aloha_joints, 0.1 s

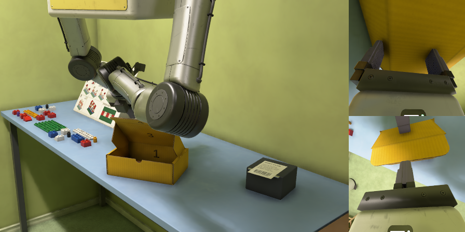R joints -29 13 -69 124 -53 -73 50, 113 34 243, 62 17 -76, 27 -96 0, 0. L joints 25 19 -66 73 77 -93 -31, 276 80 104, -73 -20 -65, -63 -16 76, 94. Torso joints 722. Base. Camera -772 -730 556, 79 55 -27, 57 -82 1
[0.433, 0.339, -1.154, 1.274, 1.338, -1.632, -0.548, 1.00, -0.505, 0.232, -1.196, 2.158, -0.917, -1.270, 0.874, 0.00, 0.722, 0.000, 0.000, 0.000]

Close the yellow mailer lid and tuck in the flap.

[0.432, 0.339, -1.154, 1.275, 1.335, -1.630, -0.546, 1.00, -0.503, 0.224, -1.195, 2.171, -0.912, -1.281, 0.856, 0.00, 0.722, 0.000, 0.000, 0.000]
